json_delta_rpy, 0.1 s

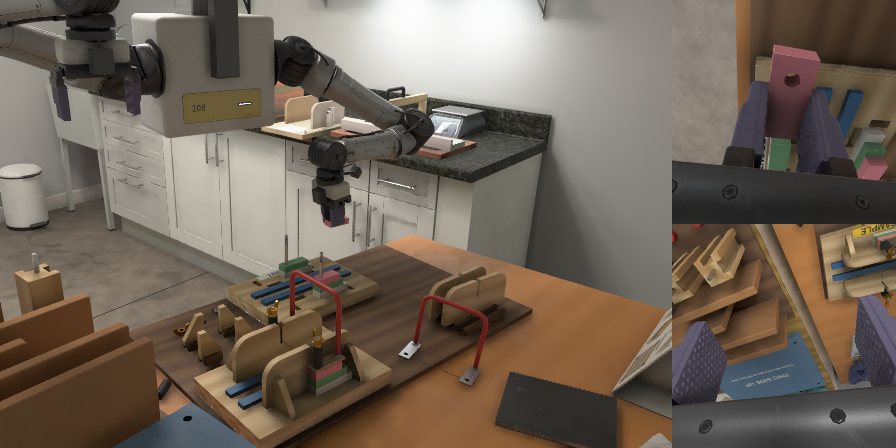R 466 -399 519, 0 0 -100, 0 100 0, 94. L 278 202 155, 1 13 -99, 100 2 1, 24. Base. Camera 1436 -668 698, -74 56 -36, 60 80 3

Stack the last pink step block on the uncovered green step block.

{"left": {"position": {"x": 1.7, "y": -7.5, "z": 2.8}, "rotation": {"roll": 0.0, "pitch": -0.1, "yaw": -9.3}, "grip": 0.00}}
